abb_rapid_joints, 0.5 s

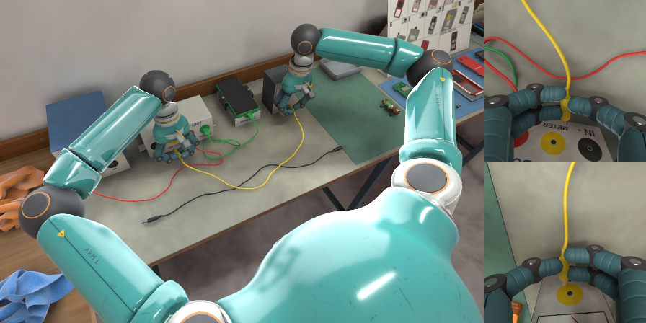R joints 104 81 -63 104 99 -95 -34, 509 -278 900, -1 1 -100, 13 99 1, 2, tips 0 -11 129, 12 7 130, -12 9 130. L joints 112 51 -64 93 95 -99 -19, 529 89 901, -3 -1 -100, -7 100 -1, 2, tips 0 11 128, 12 -7 129, -12 -9 130. Torso joints 366. Base. Camera 48 191 1531, 49 -31 -82, -53 -85 0
T_ROB_R: MoveAbsJ [103.9,80.7,-62.9,103.8,99.4,-94.8,-33.7], vmax, fine, tool0;
T_ROB_R: g_MoveTo 1.8;
T_ROB_R: Set_thumb [0.0,-11.2,128.7];
T_ROB_R: Set_index [11.5,6.7,129.7];
T_ROB_R: Set_middle [-11.5,8.5,130.2];
T_ROB_L: MoveAbsJ [112.3,51.0,-64.4,92.5,95.0,-99.3,-19.0], vmax, fine, tool0;
T_ROB_L: g_MoveTo 1.9;
T_ROB_L: Set_thumb [0.0,10.9,128.3];
T_ROB_L: Set_index [11.5,-7.0,129.4];
T_ROB_L: Set_middle [-11.5,-9.2,129.6];
Set_torso [366.0];
Set_base [0.0,0.0,0.0];

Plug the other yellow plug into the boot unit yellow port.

T_ROB_R: MoveAbsJ [103.8,80.6,-62.8,103.6,99.2,-94.6,-35.4], vmax, fine, tool0;
T_ROB_R: g_MoveTo 0.0;
T_ROB_R: Set_thumb [0.0,6.6,116.2];
T_ROB_R: Set_index [11.5,-7.5,120.9];
T_ROB_R: Set_middle [-11.5,-7.1,120.9];
T_ROB_L: MoveAbsJ [112.4,49.1,-64.2,88.4,93.9,-99.4,-31.8], vmax, fine, tool0;
T_ROB_L: g_MoveTo 0.0;
T_ROB_L: Set_thumb [0.0,-6.1,115.9];
T_ROB_L: Set_index [11.5,7.3,120.6];
T_ROB_L: Set_middle [-11.5,5.6,120.5];
Set_base [0.1,0.0,0.0];
